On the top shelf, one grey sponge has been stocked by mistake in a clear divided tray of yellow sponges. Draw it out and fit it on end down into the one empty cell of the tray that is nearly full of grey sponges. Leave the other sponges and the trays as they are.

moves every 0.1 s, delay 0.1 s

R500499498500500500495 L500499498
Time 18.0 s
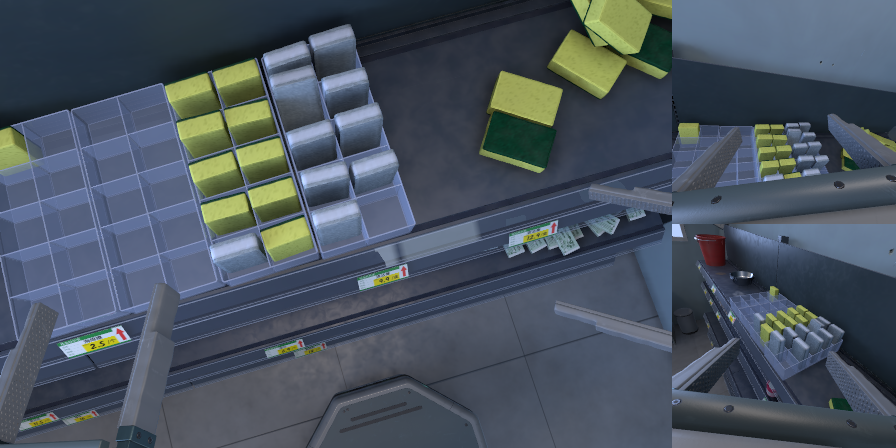C579 R565676277414541531536503593128e680709249 L448641261508538592591460509128e377665177

R492502499500499499500
R480506500500496497488
R465512501500494495500
R452516502500491493492
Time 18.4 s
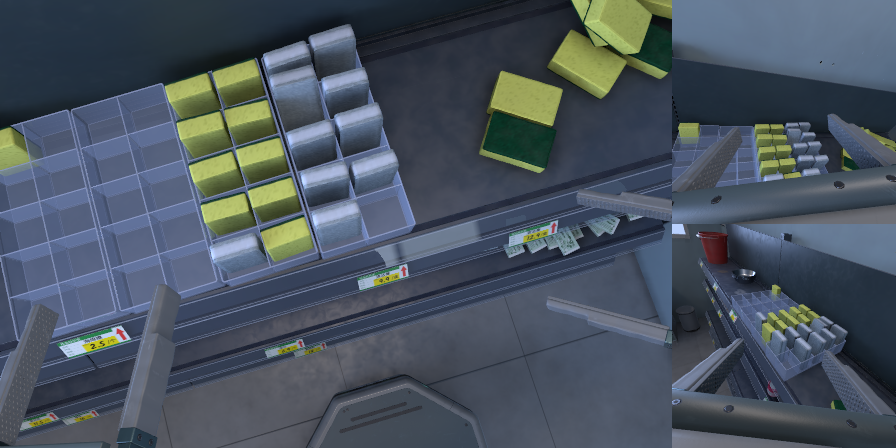C579 R561677277414543529533502594116e678709252 L448641261508538592591460509128e377665177

R444518503501490492500
R441519503501490491492
R441519502501490491500
R441519501500490491492
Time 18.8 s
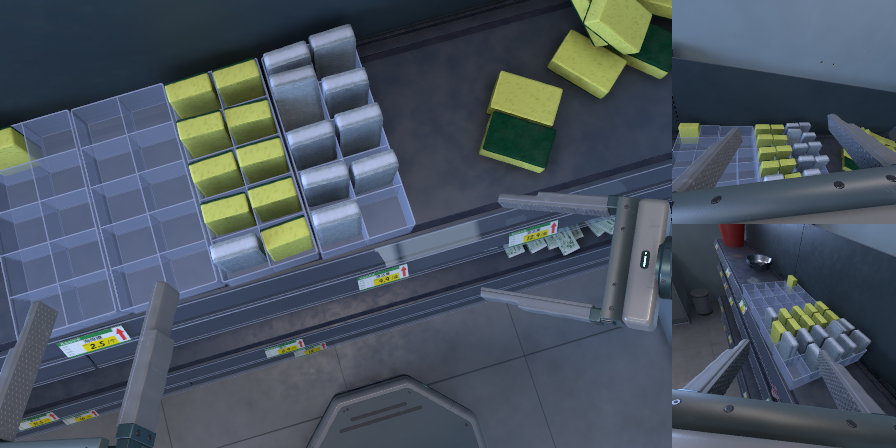C579 R541684279416551519522499598100e660709271 L447641262508538592591460509128e377664177

R442519501500489491500
R442519502500489491492 L501499498
R443520503501490492500
R443520504501490492493
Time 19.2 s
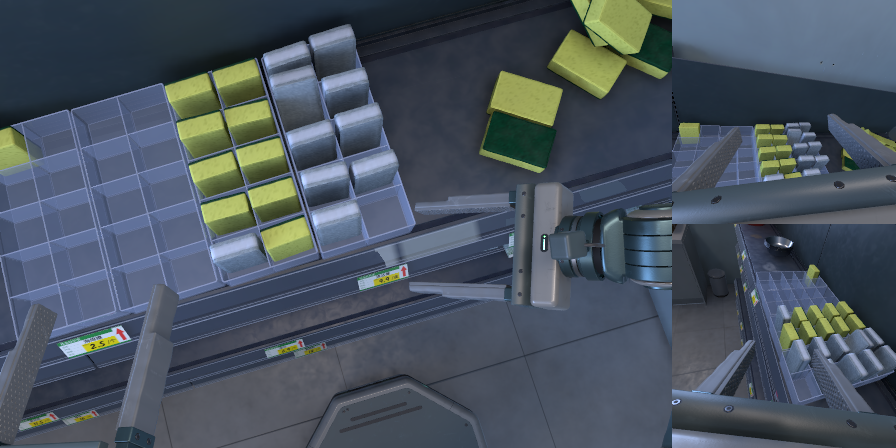C579 R523690280420560509510498599084e637708285 L447641261508538592591460509128e377664177

R443520504501490492500
R443519503500490492492
R443519503500490491500
R444519503500490491492
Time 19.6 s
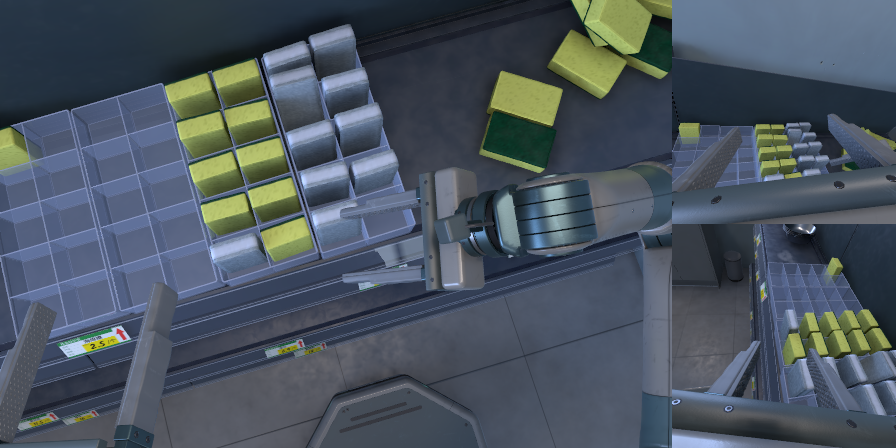C579 R500698282427569498495497600069e614708292 L447641261508538592591460509128e377664177

R444519504501490492500
R444519504501490492493
R445519505501490492500
R446518504500490492496
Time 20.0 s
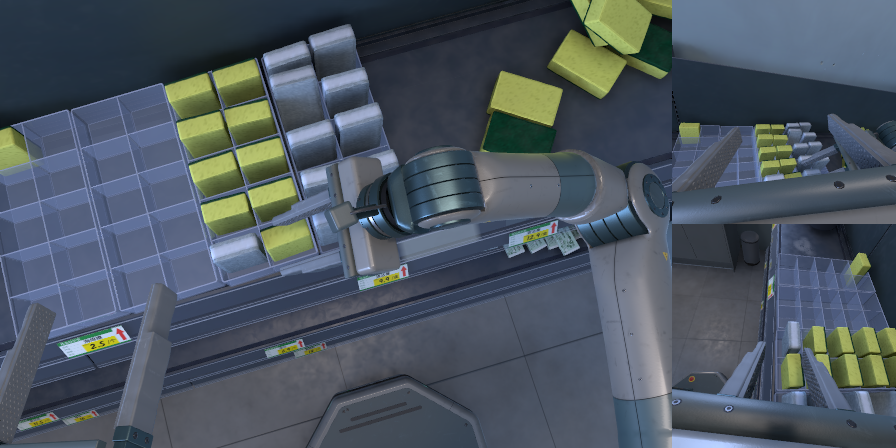C579 R479706283436576490482498598054e593705294 L447641261508538592591460509128e377664177

R453516504500491493500
R463512503500493495500
R477507502501496497500
R490502501
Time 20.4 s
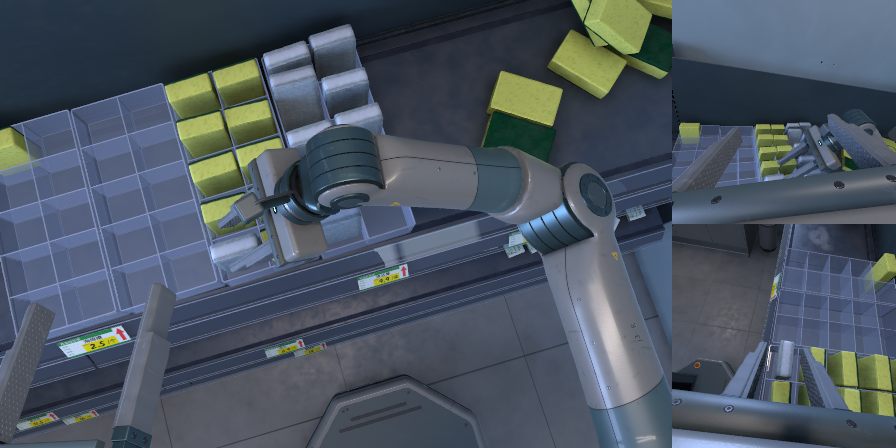C579 R462712284445582483471500596050e573701292 L447641261508538592591460509128e377664177

hold
hold
hold
hold
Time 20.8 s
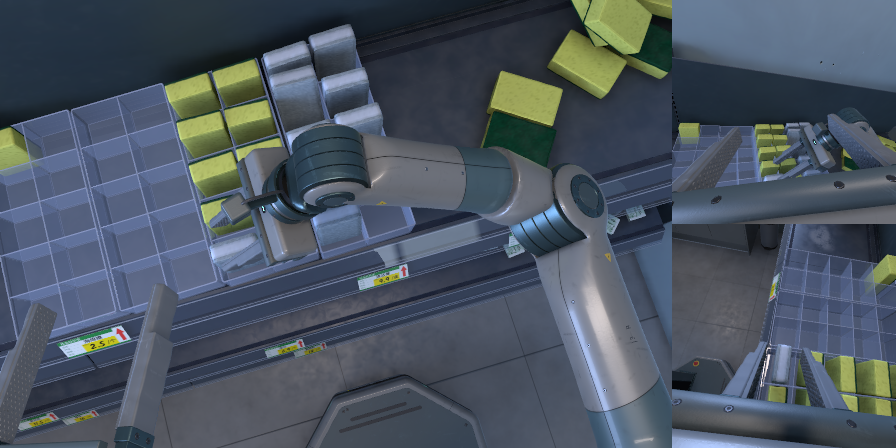C579 R461712285446582483470500595050e570700292 L447641261508538592591460509128e377664177

hold
hold
R503498499
hold
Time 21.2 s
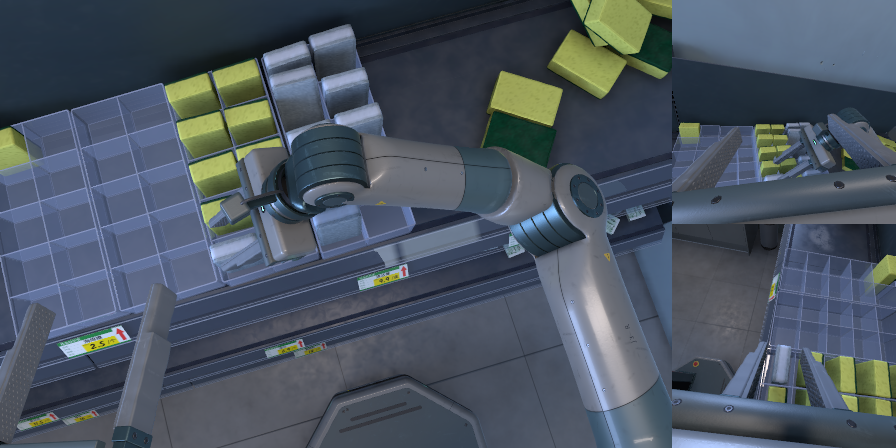C579 R460712285446582483470500596050e570700292 L447641261508538592591460509128e377664177

R503498499
hold
hold
R501501498
R500509499
